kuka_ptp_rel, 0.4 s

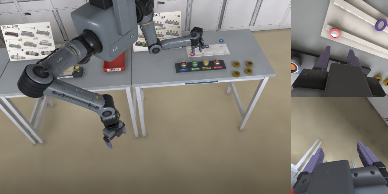R joints -40 122 7 130 -47 -2 142, 322 -382 234, 0 0 -100, 0 -100 0, 94. L joints -1 8 48 91 53 -88 42, 233 641 70, -1 19 -98, 61 78 14, 50. Torso joints 604. Base. Camera 851 -708 1265, -43 47 -77, 79 61 -6

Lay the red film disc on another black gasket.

R: PTP_REL {A1 -0.02, A2 -0.02, A3 -0.02, A4 0.05, A5 0.01, A6 -0.04, A7 0.02}
L: PTP_REL {A1 4.21, A2 -3.38, A3 9.48, A4 -1.27, A5 2.30, A6 5.65, A7 3.36}
